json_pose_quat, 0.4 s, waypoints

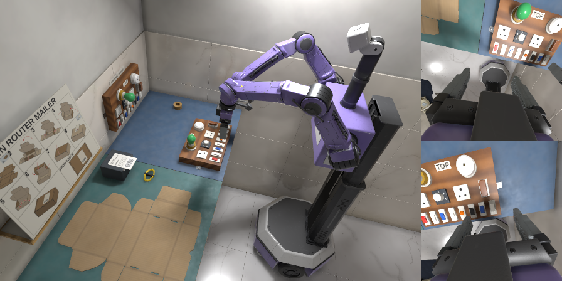R 569 -138 156, 20 0 -98, -4 -100 0, 94. L 554 141 273, 0 0 -100, 0 -100 0, 94. Base. Camera 486 1151 1162, 9 -72 -69, -98 -19 7
{"right": {"position": [0.569, -0.138, 0.156], "rotation": [0.000, -0.995, 0.022, -0.098], "gripper": 0.094}, "left": {"position": [0.554, 0.141, 0.273], "rotation": [0.000, -1.000, 0.000, 0.000], "gripper": 0.094}, "base": [0.000, 0.000, 0.000]}

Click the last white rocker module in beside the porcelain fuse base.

{"done": true}
